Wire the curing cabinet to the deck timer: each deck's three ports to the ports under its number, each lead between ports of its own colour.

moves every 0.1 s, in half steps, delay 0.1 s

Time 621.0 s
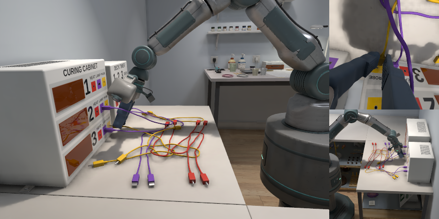C518 R455570422458590487494483402012e563462433

R492496500
R496496501
hold
hold
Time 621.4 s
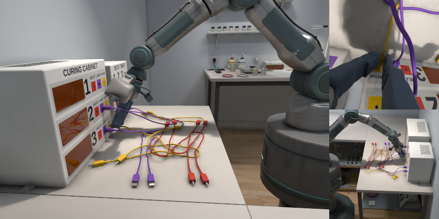C518 R454570422459590487494483402012e563463433

R494496501
R489496502
R487496502
R487496502
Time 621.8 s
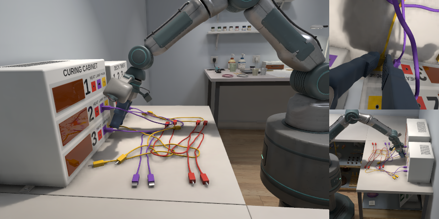C518 R453570422459590487494483402012e562464433

R485496501
R483498503
R483498503
R483498503
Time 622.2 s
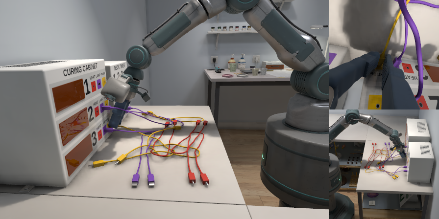C518 R452570422460591487494483402012e560465433

R481498503
hold
hold
R487498502
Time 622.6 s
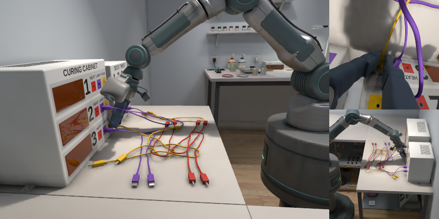C518 R452570423460591487494483402012e560465433

R496496501
R500496500
R502496500500500502510
R502496500500500502509
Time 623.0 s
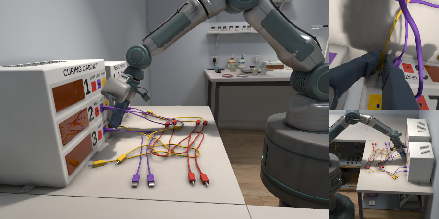C518 R452570423459590487494483402012e561464433

R502496498
R504494499
R506490499
R508482502
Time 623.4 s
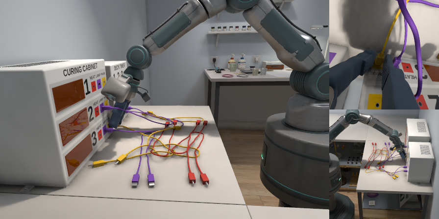C518 R452569422459590487494483402021e562464433

R512474502
R519466510500504500500
R523462519500510500500
R529466532500522500500
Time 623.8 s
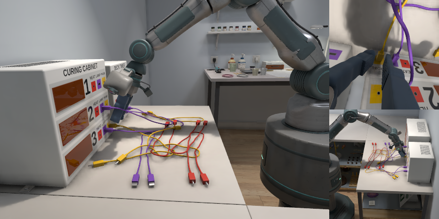C518 R455563424458590488491483402021e566459433

R535470541500534500500
R545478541500546498500
R552482536502554498500
R556488527502558498500
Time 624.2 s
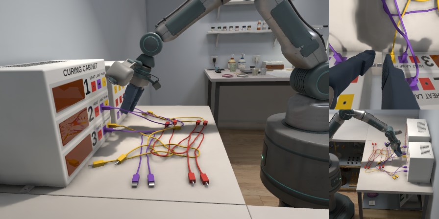C518 R463559433457590502461483410021e574453433

R559490523502558498500
R558492525500558498500
R556492525500558498500
R554494525501558496500
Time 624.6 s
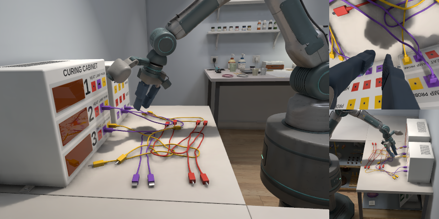C518 R475557438463591520426484434021e580448431

R553494522501558496500
R551494522500558498500
R551498522500558498506
R549502522501558496500
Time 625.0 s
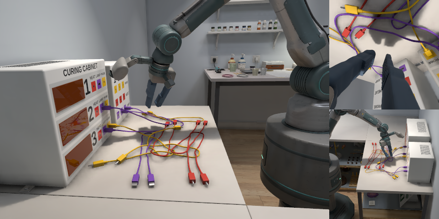C518 R486557442476591533405486471021e582447429

R545506519501556496500
R540510516499552496500
R536516513499546496500
R529526510500536498500
